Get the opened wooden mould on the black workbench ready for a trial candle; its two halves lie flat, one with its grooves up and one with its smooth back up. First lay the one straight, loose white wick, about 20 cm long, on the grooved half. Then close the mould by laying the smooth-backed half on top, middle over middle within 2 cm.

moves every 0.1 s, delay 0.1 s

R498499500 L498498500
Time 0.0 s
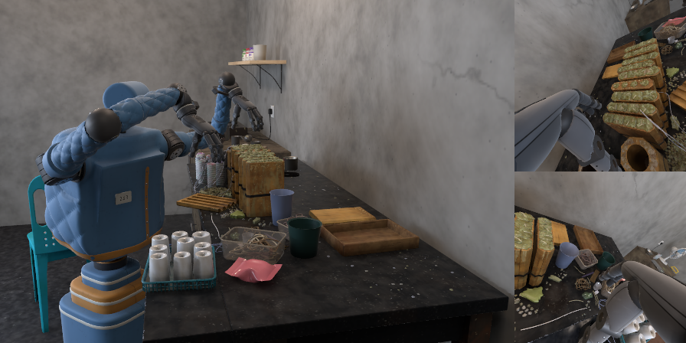C512 R458570608500600500584500446096t517487622i529606624m506607625r482607621e394539558 L485562728500600500416500555096t517513622i529394623m506393625r482393621e448579778

Rm500498500
Rm500481499r501490501
Rm500456486r504458495
Ri500499500m500445464r505437468 L499499499
Rm500458457r504448448
Rm500481469r501476454
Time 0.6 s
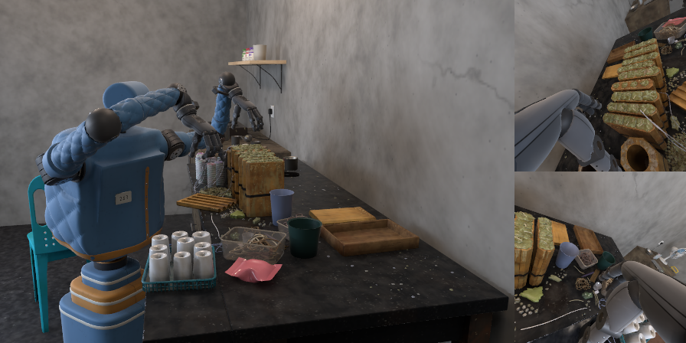C512 R458570609500600500584500446076t517487622i529605624m506554601r487551604e394539558 L485562728500600500416500555096t517513622i529394623m506393625r482393621e448579777

L498498500
Rm500498494r500500492
Ri500499501m500500495
R500508498501497500500t500506502i499489502e498502496
R503522496502493500500t500511502i498484500e494506488
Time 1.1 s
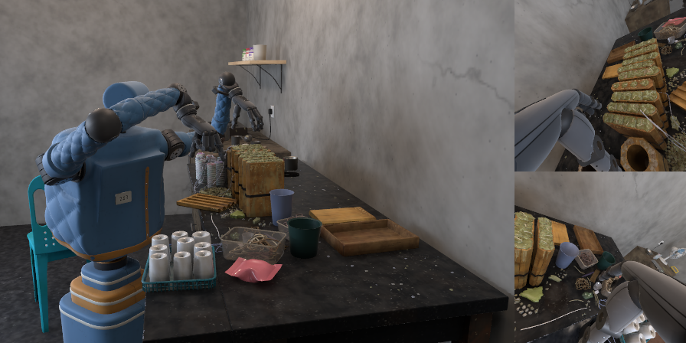C512 R458571609500600500584500446070t517487622i529604624m506544576r487540567e394539558 L485562728500600500416500555096t517513622i529394623m506393625r482393621e448579777

R505534493502489500500t500512501e497518483
R507542492503487499500t500511499i499490492e499529479
R508545493503486499500t500510494i499489486
R507544493503485500500t500512487i499489486
R506541494503486500500t500512485i499490491
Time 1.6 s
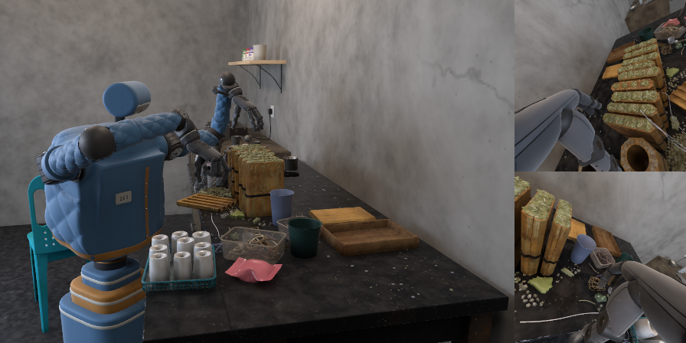C512 R462592605499600504594502467040t517506621i527580614m506544575r487540567e392549549 L485562728500600500416500555096t517513622i529394623m506393625r482393621e448579778

R506536494503489500500t500510489i499490497
R505529495502491499500t500510495i499489500
R503523496502493499500t500510499i499489500
R501514497501495500500t500511500i499495500
Rt500508500i500496500
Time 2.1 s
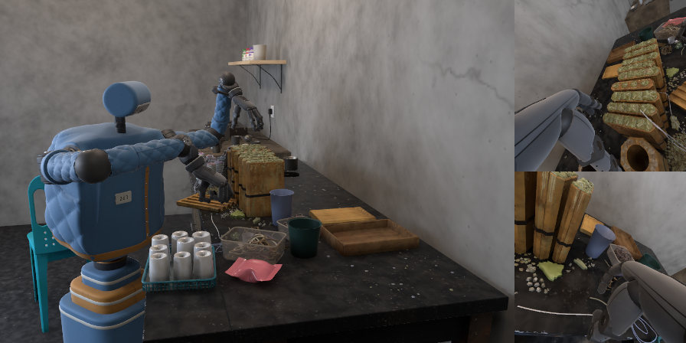C512 R466610603498600508599503485015t517523608i526564609m506544575r487540567e391564542 L485562728500600500416500555096t517513622i529394623m506393625r482393621e448579778

Ri500499500
Rt500499498i499493497m500500499r500501499
R499499500t500497500i500499500m500499500r500501500
Rt500502500m500500501
Rt501506498i500496498m500500499r500500499
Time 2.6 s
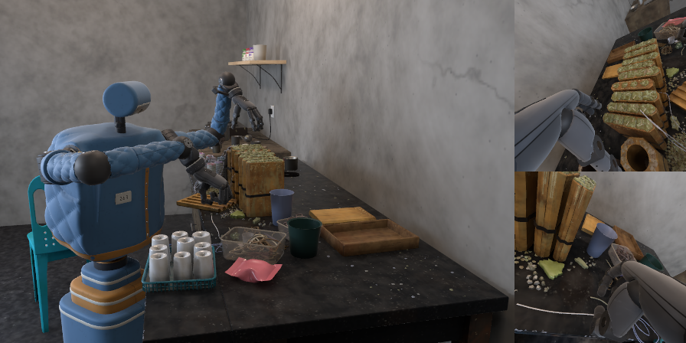C512 R466611603498600508599504486008t517527607i525560608m506544575r487541566e391565542 L485562728500600500416500555096t517513622i529394623m506393625r482393621e448579778

R498498500t500501500i500502500m500501500r500499500
Rt500501501i500502501
Rm500500501r500500501
hold
hold
R497509503
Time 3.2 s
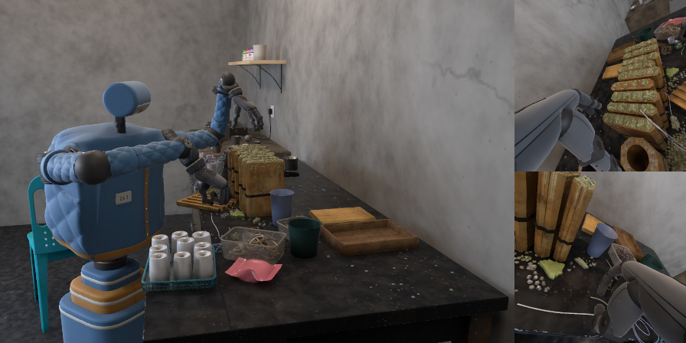C512 R466610603498600508599504486006t517531608i525562609m506544575r487540567e391565542 L485562728500600500416500555096t517513622i529394623m506393625r482393621e448579778

R496519507
R497523509
R497521508
R497517506
R497513505501500499500
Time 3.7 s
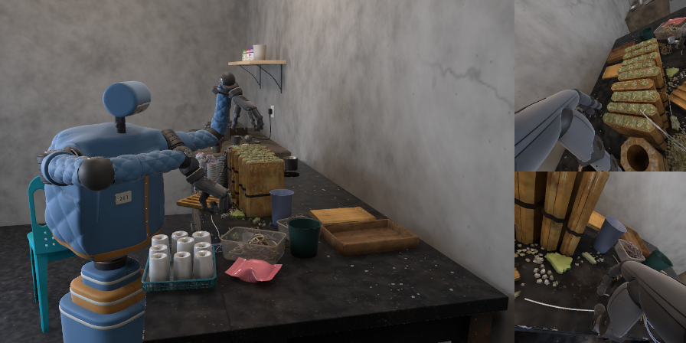C512 R465620606497600508599504486006t517531608i525562609m506544575r487540567e393570543 L485562728500600500416500555096t517513622i529394623m506393625r482393621e448579778

R498507503
hold
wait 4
R498498499
hold
hold
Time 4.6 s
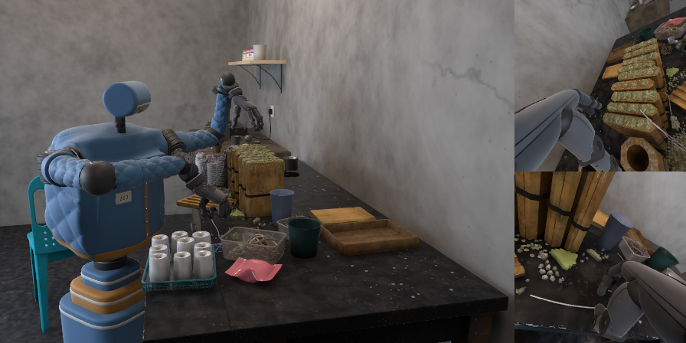C512 R464624607498600509599503486006t517531608i525562609m506544575r487540567e393572543 L485562728500600500416500555096t517513622i529394623m506393625r482393621e448579778

hold
R499502499499500500500
R500507498
R501512497
R501514497500500500500
R500513498
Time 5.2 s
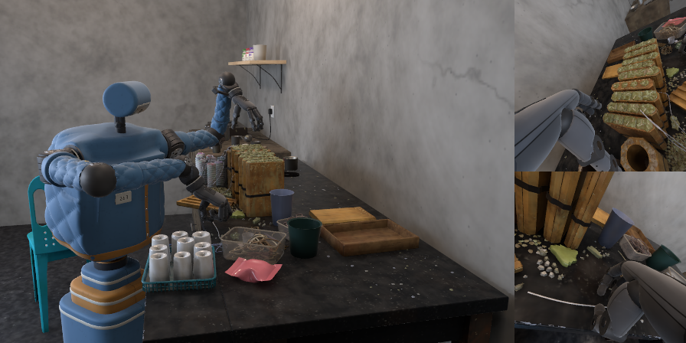C512 R465627607498600508599503486006t517531608i525562609m506544575r487540567e393574543 L485562728500600500416500555096t517513622i529394623m506393625r482393621e448579778

R499511499
R499510499
Ri500501501
R498508499i500502501
Ri500502502
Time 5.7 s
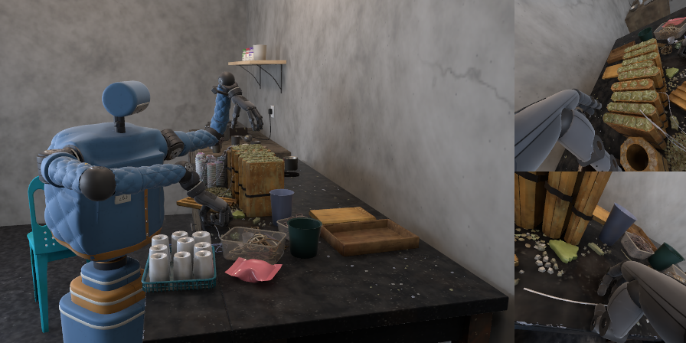C512 R466630606499600508599502486005t518530607i525561608m506544575r487540567e393576543 L485562728500600500416500555096t517513622i529394623m506393625r482393621e448579778

hold
Ri500503503
Rt499501502
R498506500t500504501i500497502
R498504499
R498503499t500504501i500496501
Rt500503501i500496501
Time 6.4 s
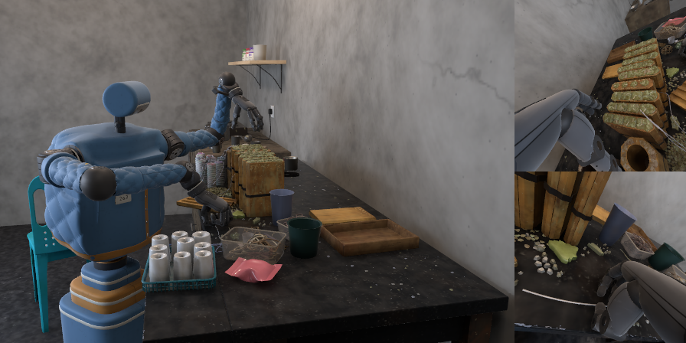C512 R466630606499600508599503486001t518533607i525558608m506544575r487540567e393576543 L486562728500600500416500555096t517513622i529394623m506393625r482393621e448579778

R496502500t500503500i500496500
Ri500496500
Rt499503500i499496500
R498501500t499503501i499496501
Rt500503501i500496501
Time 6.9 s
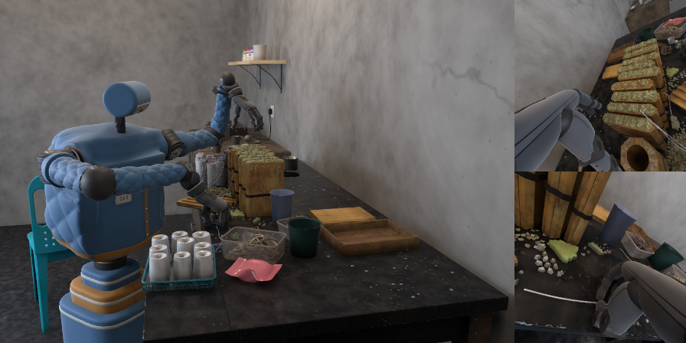C512 R466630606498600508599503486000t518537607i524552608m506544575r487540567e393576543 L485562728500600500416500555096t517513622i529394623m506393625r482393621e448579778

Rt500503501i500496500
Rt500504500i500496499
hold
Rt500504500
Rt500501499
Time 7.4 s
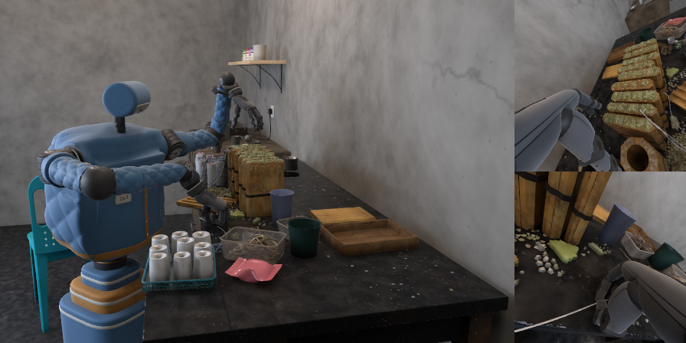C512 R465630606498600508599503486000t517539608i524549609m506544575r487540567e393576543 L485562728500600500416500555096t517513622i529394623m506393625r482393621e448579778

Rt501503498i500496497m500500497r500500497
hold
Rm500500497r500500497
Rm500500497r500500497
Rm500500497r500500497
Rm500500497r500500497
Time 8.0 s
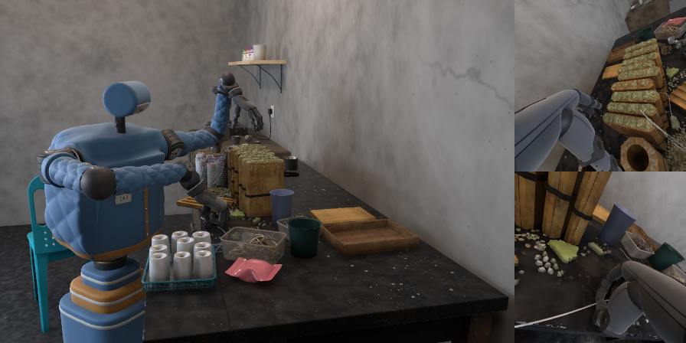C512 R465630606498600508599503486000t517538607i524549608m506544571r487540563e393576543 L485562728500600500416500555096t517513622i529394623m506393625r482393621e448579778

Rm500500497r500500497
R499498500m500500497r500501498
R498496500
R498493500r500501499
R498489499m500500499
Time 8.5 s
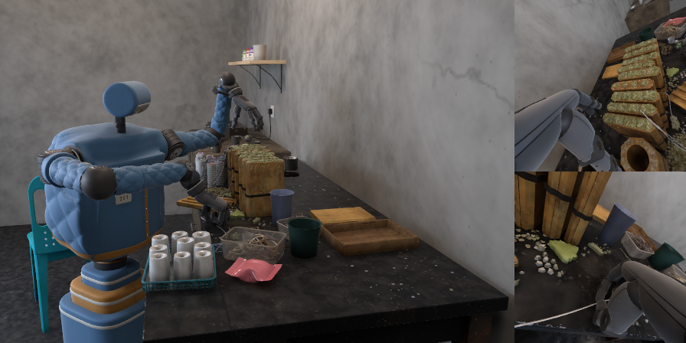C512 R465629606498600508599503486000t517538607i524549608m506544567r487541559e393575543 L486562728500600500416500555096t517513622i529394623m506393625r482393621e448579778

R499486499
R499482500
R499483500
R498490500
hold
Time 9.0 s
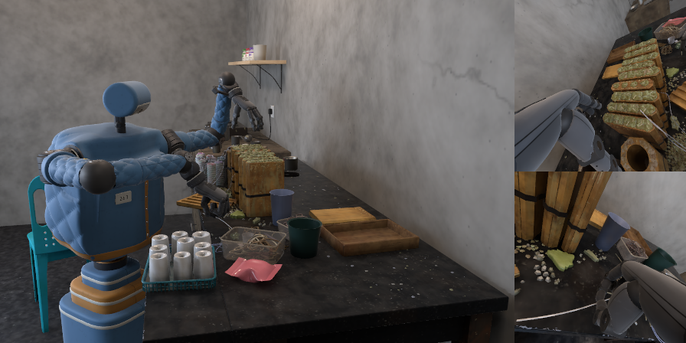C512 R465622606498600508599503486000t517538607i524549608m506544566r487542559e393571543 L485562728500600500416500555096t517513622i529394623m506393625r482393621e448579778

hold
R499499500
hold
hold
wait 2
R495493508500497500500
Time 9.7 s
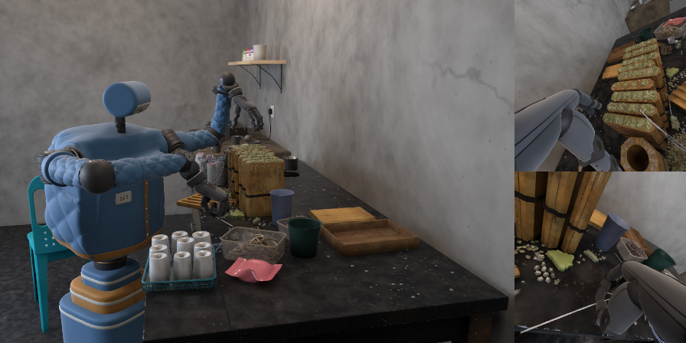C512 R465622606498600508599503486000t517538607i524549608m506544566r487542559e393571543 L485562728500600500416500555096t517513622i529394623m506393625r482393621e448579778

R491486518500495500500
R489481527500493500500
R487480533500490500500
R486484540500489500500
R487488544500489500500
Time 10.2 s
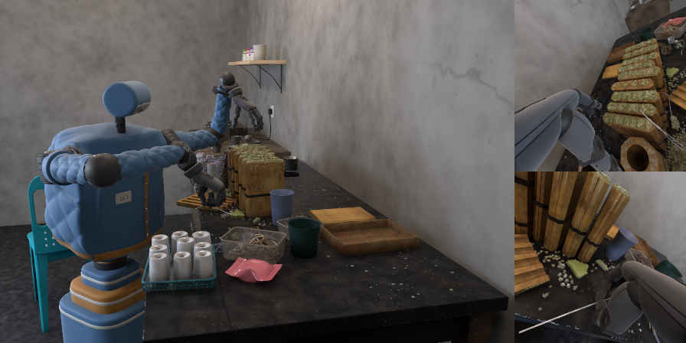C512 R461615617497600508600503498000t517538607i524549608m506544566r487542559e396567547 L485562728500600500416500555096t517513622i529394623m506393625r482393621e448579778

R489496547500488500500
R491501547500488500500
R493506546500488500500
R494508545501490500500
R494510540501493500500
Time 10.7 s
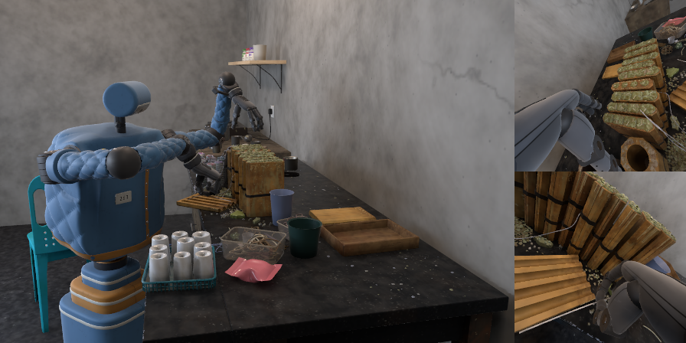C512 R456614643495600506598504520000t517538607i524549608m506544566r487542559e407565561 L485562728500600500416500555096t517513622i529394623m506393625r482393621e448579778

R494512534500496500500
R495514525500498499500
R496515517
R496513511501500500500
R496510507
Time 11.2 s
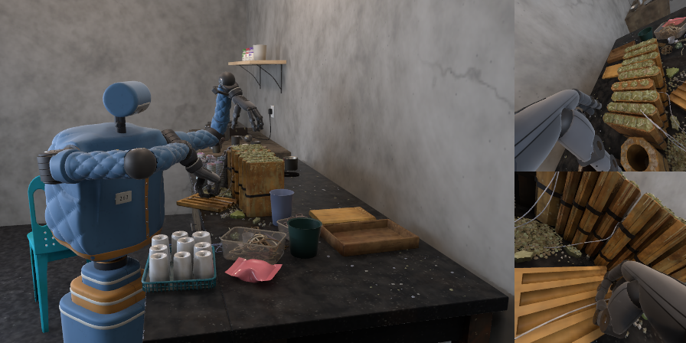C512 R454622660495600506596503527000t517538607i524549608m506544566r487542559e414569573 L485562728500600500416500555096t517513622i529394623m506393625r482393621e448579777

R498504503
R498500501
hold
hold
R502499498
R506499496
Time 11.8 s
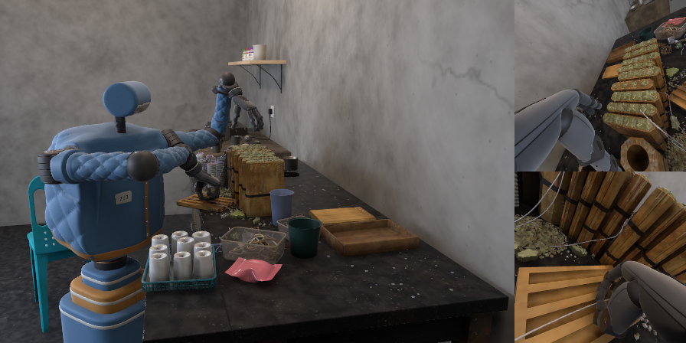C512 R453625662494600506596504527000t517538607i524549608m506544566r487542559e414571575 L485562728500600500416500555096t517513622i529394623m506393625r482393621e448579778

R506499495
R505499496
hold
hold
hold
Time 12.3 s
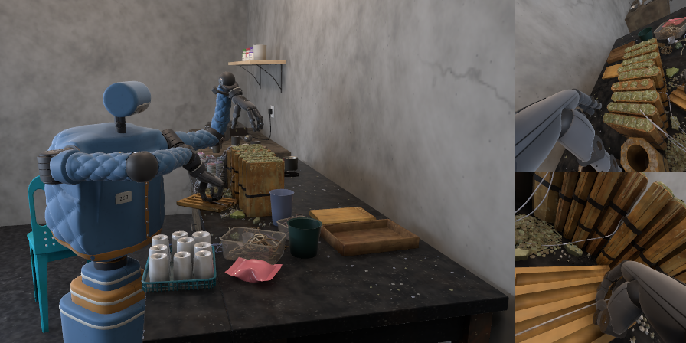C512 R456625660494600506596504527000t517538607i524549608m506544566r487542559e414571574 L485562728500600500416500555096t517513622i529394623m506393625r482393621e448579778

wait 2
Rt501503499i500498498m500500501r500500501
Rt500498500i500504500m500500504r500499503
Rt500493500i501511500m500500506r500499506
Rt500491502i501513501m500500506
Rt500494501m500500505r500500505
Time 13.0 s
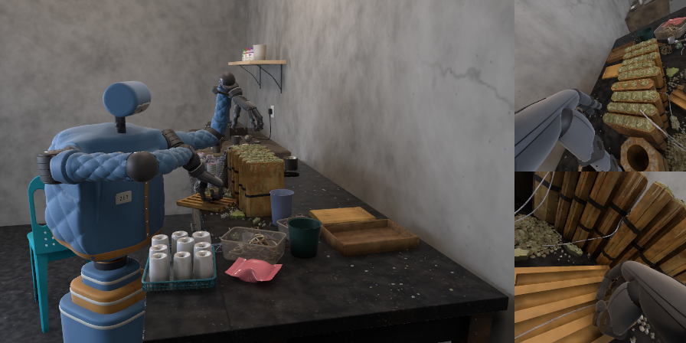C512 R456625660494600506596504527000t517535607i525556608m506544571r487541563e414571574 L485562728500600500416500555096t517513622i529394623m506393625r482393621e448579778

Rt500497500r500500503
Rm500500502
hold
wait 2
R499492499
R498481500
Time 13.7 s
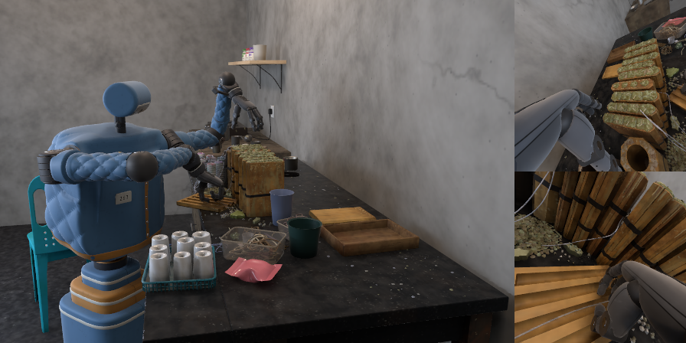C512 R456625660494600506596504527006t517530608i525562609m506544575r487541567e414571574 L485562728500600500416500555096t517513622i529394623m506393625r482393621e448579778

R496470494500501499500
R493464484499504498500
R489463472499507498500e484464481
R485466463499510498500e478463474
R483469457499511498500e475475470
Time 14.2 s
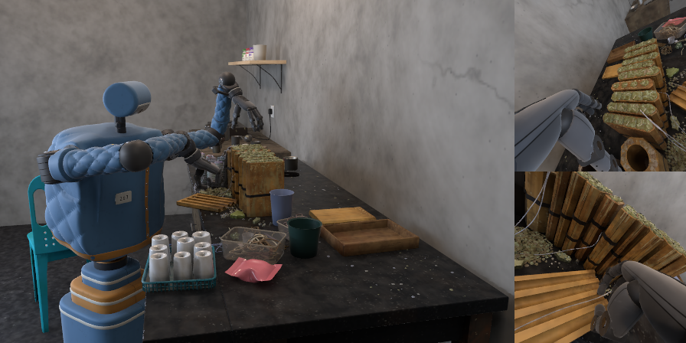C512 R454610653497600506598502522006t517530608i525562609m506544575r487541567e410559569 L485562728500600500416500555096t517513622i529394623m506393625r482393621e448579777

R483472455499511499500e474484469
R483473455499511499500e472485470
R483475454499511500500
R482475453498511500500
R481477453498511500500
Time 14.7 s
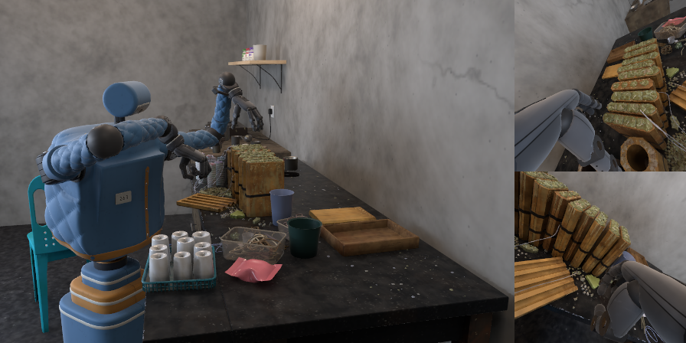C512 R445594629501600505600499500006t517530608i525562609m506544575r487541567e394549551 L485562728500600500416500555096t517513622i529394623m506393625r482393621e448579778

R481480452498511501500
R482482451498511501500
R482484452498510501500
R483488456499509501500
R485491462499508501500e470503485
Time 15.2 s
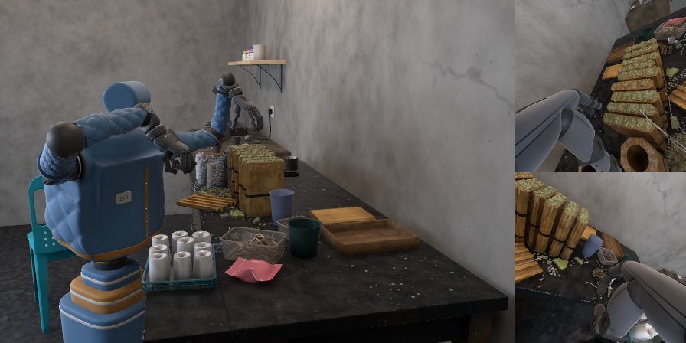C512 R436584602502600501598499480006t517530608i525562609m506544575r487541567e374546537 L485562728500600500416500555096t517513622i529394623m506393625r482393621e448579778

R487494468498507502500e475501489
R490496478499505501500
R495498490
hold
hold
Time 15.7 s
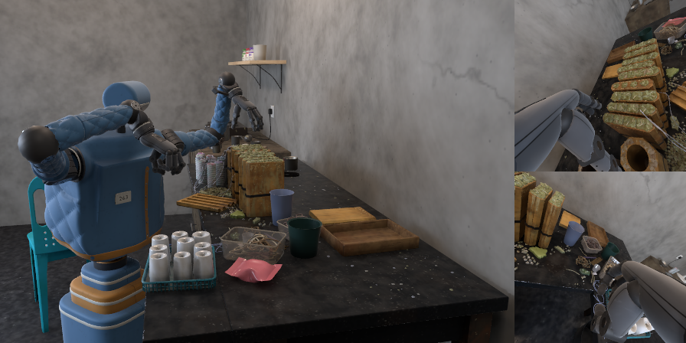C512 R431581588501600500595500470006t517530608i525562609m506544575r487541567e362547531 L485562728500600500416500555096t517513622i529394623m506393625r482393621e448579778

hold
hold
L499498500
L500497500
L500496501499500499500
L501496502
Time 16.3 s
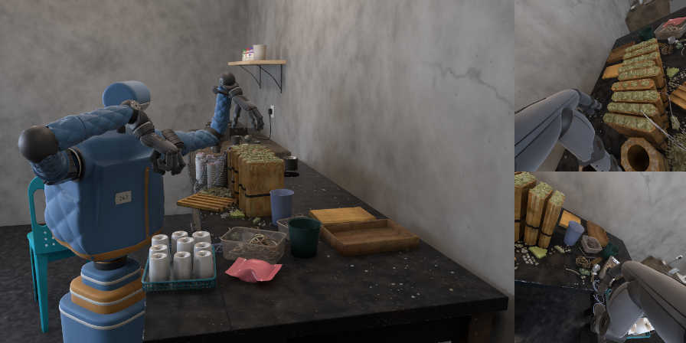C512 R431581588500600500595500470006t517530608i525562609m506544575r487541567e362547531 L486562728500600500416500555096t517513622i529394623m506393625r482393621e448579777

L502495502499501498500
L503494502499501498500
L503493503498500498500
Re501500500 L504492504498500498500e505501497
L505491504498500497500e505502496
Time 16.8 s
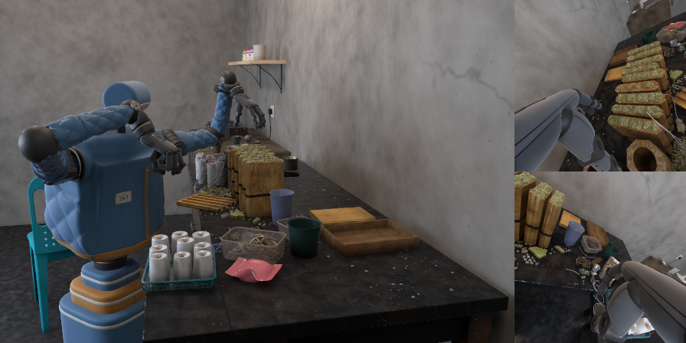C512 R431581588500600500595500470006t517530608i525562609m506544575r487541567e362547531 L488560729503600497417504555096t517513622i529394623m506393625r482393621e448579777

L506490504498501497500e503499497
L506490505498501497500e502497498
L506489506498500497500e503499499
Re501502499 L507489507498500496500e504499497
L508488508497500496500e504499498
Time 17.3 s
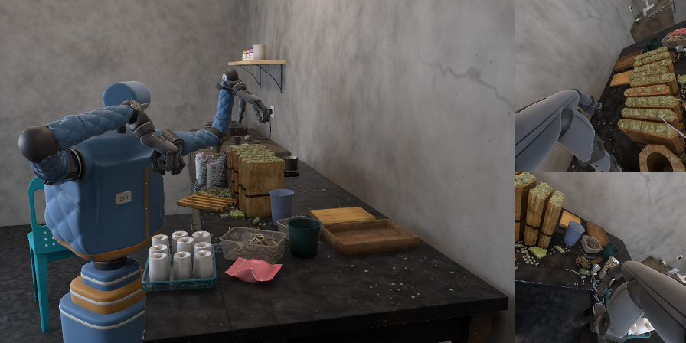C512 R431581588500600500595500470006t517530608i525562609m506544575r487541567e362548531 L492555732508599493418511556096t517513622i529394623m506393625r482393621e450578776

Re501501499 L507487509497500496500e504497498
L507487509498500496500e503497498
Re501501499 L508486510498500495500e503496498
L508487511498500495500e503497499
Re501500500 L507486513497500495500e503496498
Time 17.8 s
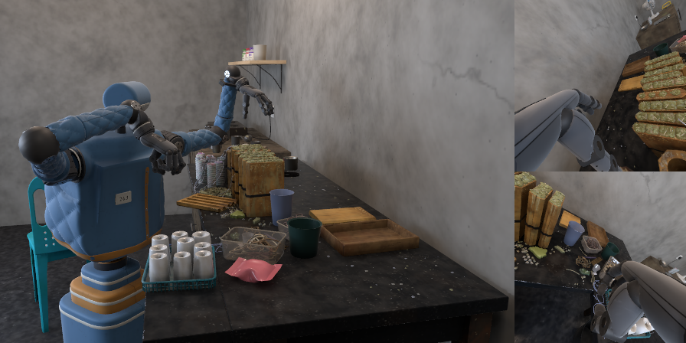C512 R431581588500600500595500470006t517530608i525562609m506544575r487541567e362548531 L498549737515598488419519555096t517513622i529394623m506393625r482393621e452577775

L508486514498500496500e503496499
L507485514498499495500e502494499
Re501501500 L507487515498498495500e502496499
L507487517498499495500e502496499
L505486519498499495500e501495499
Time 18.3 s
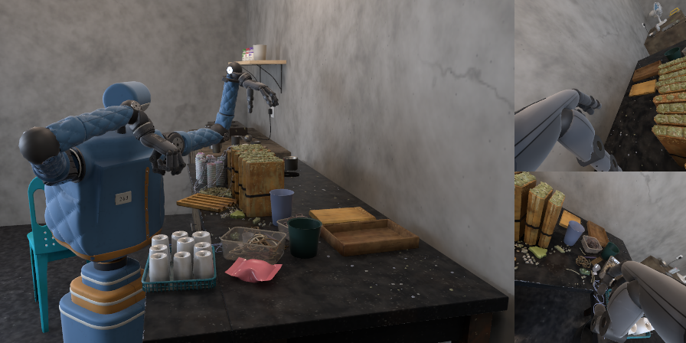C512 R431582588500600500595500470006t517530608i525562609m506544575r487541567e362548531 L503542745524596484420529553096t517513622i529394623m506393625r482393621e453575774

L505487519498498495500
L505488520498498495500
L504489521499498496500
L503490522499497496500
L502491523498497496500
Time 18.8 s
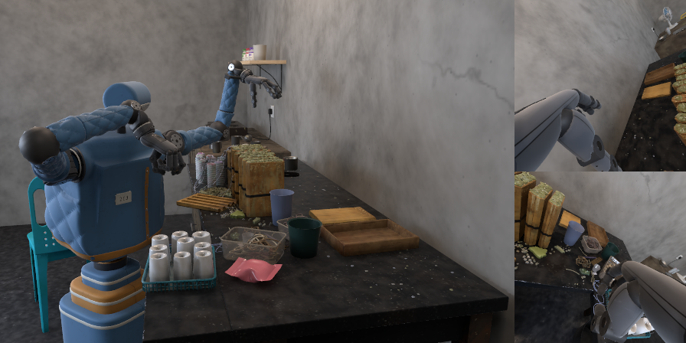C512 R431581588500600500595500470006t517530608i525562609m506544575r487541567e362548531 L507536756533593481422538550096t517513622i529394623m506393625r482393621e452572774

L502492524498497496500
L501493524499497496500
L501495525499497496500
L500497525498497497500
L499499525498497497500
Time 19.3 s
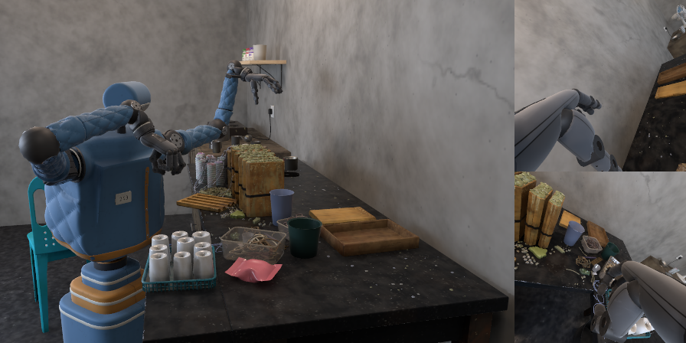C512 R431581588500600500595500470006t517530608i525562609m506544575r487541567e362548531 L509532770540589480422545544096t517513622i529394623m506393625r482393621e451570775

L499500525499497497500
L499501524499497498500e498500502
L498502523498497498500e499499502
L498504523498497498500e499501501
L498506522499497499500e499501500
